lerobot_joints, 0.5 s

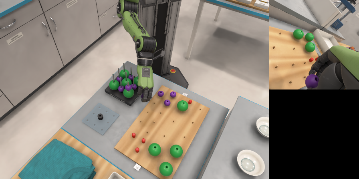R joints 7 21 90 -55 16, 544 -353 94, 9 -20 -98, 96 -23 14, 23, tips 15 29 124, 24 67 125, 7 66 125, -10 41 58. Torso joints 844. Base. Camera 1054 -571 843, -59 20 -79, 33 94 0
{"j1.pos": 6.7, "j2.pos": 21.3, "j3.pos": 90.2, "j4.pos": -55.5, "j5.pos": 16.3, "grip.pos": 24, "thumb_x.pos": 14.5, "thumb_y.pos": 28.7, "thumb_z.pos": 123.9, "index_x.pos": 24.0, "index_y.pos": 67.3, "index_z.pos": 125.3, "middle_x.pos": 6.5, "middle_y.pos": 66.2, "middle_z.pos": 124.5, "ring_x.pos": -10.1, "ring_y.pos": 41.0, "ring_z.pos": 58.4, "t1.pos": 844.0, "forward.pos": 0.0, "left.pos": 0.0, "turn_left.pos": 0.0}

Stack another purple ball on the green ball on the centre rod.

{"j1.pos": -9.3, "j2.pos": 34.9, "j3.pos": 115.3, "j4.pos": -71.1, "j5.pos": 37.0, "grip.pos": 9, "thumb_x.pos": 16.6, "thumb_y.pos": 42.9, "thumb_z.pos": 119.9, "index_x.pos": 22.7, "index_y.pos": 58.1, "index_z.pos": 123.0, "middle_x.pos": 6.3, "middle_y.pos": 60.5, "middle_z.pos": 122.6, "ring_x.pos": -10.1, "ring_y.pos": 42.3, "ring_z.pos": 55.9, "t1.pos": 844.0, "forward.pos": 0.0, "left.pos": 0.0, "turn_left.pos": 0.0}
